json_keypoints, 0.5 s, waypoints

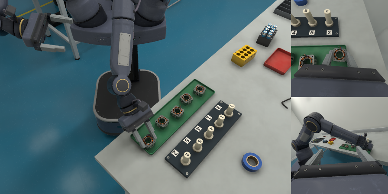R 438 -144 296, 7 99 -14, 97 -10 -22, 110. L 696 127 29, 52 42 -74, 62 -78 -1, 42. Camera 1108 115 795, -62 1 -78, 2 100 0
{"right": {"points": [430.0, -262.6, 312.3, 375.0, -137.7, 310.1, 501.1, -150.3, 281.4]}, "left": {"points": [633.8, 77.1, 118.1, 715.4, 103.3, 28.6, 676.9, 151.7, 29.0]}}

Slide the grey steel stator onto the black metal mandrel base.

{"right": {"points": [429.9, -262.4, 312.5, 374.9, -137.6, 310.0, 501.1, -150.2, 281.5]}, "left": {"points": [628.9, 114.6, 170.9, 707.6, 144.1, 81.4, 675.8, 184.9, 81.8]}}
